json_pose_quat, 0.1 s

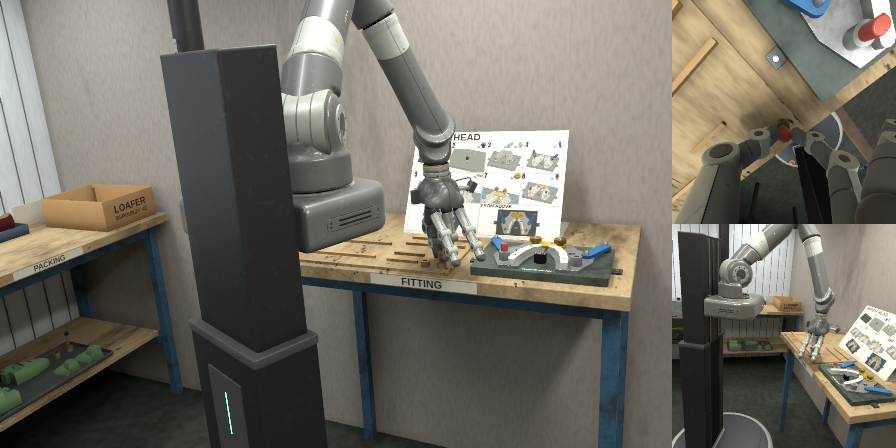R 455 64 51, -1 -4 -100, -35 -94 4, 13, tips 0 -18 176, 30 124 157, 0 18 178, -30 125 157. Base. Camera -561 -864 523, 59 76 -27, 77 -63 -9
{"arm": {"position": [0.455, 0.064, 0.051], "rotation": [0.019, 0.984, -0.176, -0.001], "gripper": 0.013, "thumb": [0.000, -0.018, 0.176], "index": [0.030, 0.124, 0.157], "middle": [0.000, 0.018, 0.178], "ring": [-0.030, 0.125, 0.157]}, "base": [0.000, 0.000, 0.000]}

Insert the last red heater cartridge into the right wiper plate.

{"arm": {"gripper": 0.000, "thumb": [0.000, 0.009, 0.161], "index": [0.030, 0.118, 0.163], "middle": [0.000, -0.024, 0.154], "ring": [-0.030, 0.118, 0.163]}}
